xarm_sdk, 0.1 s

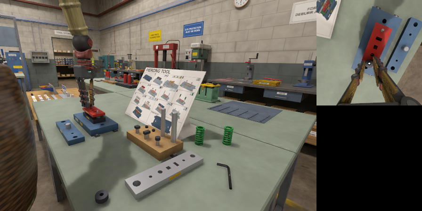R 511 190 978, 1 0 -100, -99 -14 -1, 26. Base. Camera 57 -518 1178, 81 53 -26, 55 -83 2
arm.set_servo_cartesian([510.6, 190.5, 977.6, -179.5, 0.0, -82.0])
arm.set_gripper_position(165)
base.move(0.0, 0.0, 0.0)

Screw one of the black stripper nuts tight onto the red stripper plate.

arm.set_servo_cartesian([510.5, 190.0, 976.9, -179.7, 0.3, -109.9])
arm.set_gripper_position(128)
